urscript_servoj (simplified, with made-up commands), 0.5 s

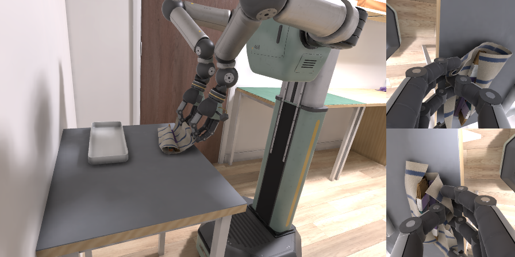R joints 100 20 -124 131 -62 -33 17, 413 -86 47, 35 6 -94, -94 2 -35, 0, tips 0 -6 146, 23 -4 144, 0 9 149, -23 -5 144. L joints 98 15 -121 128 -66 -31 19, 415 58 48, 35 -6 -94, 94 2 34, 0, tips 0 4 144, 23 5 144, 0 -12 150, -23 6 144. Torso joints 711. Base. Camera 759 764 380, -39 -85 -36, -92 38 9
right: servoj([1.7434, 0.3417, -2.1659, 2.2799, -1.0884, -0.5676, 0.2896])
right: rq_move(255)
right: set_thumb([0.000, -0.006, 0.146])
right: set_index([0.023, -0.004, 0.144])
right: set_middle([0.000, 0.009, 0.149])
right: set_ring([-0.023, -0.005, 0.144])
left: servoj([1.7144, 0.2646, -2.1089, 2.2270, -1.1450, -0.5373, 0.3373])
left: rq_move(255)
left: set_thumb([0.000, 0.004, 0.144])
left: set_index([0.023, 0.005, 0.144])
left: set_middle([0.000, -0.012, 0.150])
left: set_ring([-0.023, 0.006, 0.144])
set_torso([0.711])
set_base([0.000, 0.000, 0.0000])

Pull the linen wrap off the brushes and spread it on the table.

right: servoj([1.8540, 0.3932, -2.0868, 2.2249, -1.1132, -0.3716, 0.1991])
right: set_thumb([0.000, 0.008, 0.138])
right: set_middle([0.000, -0.004, 0.144])
right: set_ring([-0.023, -0.007, 0.143])
left: servoj([1.8282, 0.3249, -2.0458, 2.1716, -1.1410, -0.3559, 0.2255])
left: set_thumb([0.000, -0.008, 0.138])
left: set_middle([0.000, 0.004, 0.143])
set_base([0.000, 0.000, -0.0003])
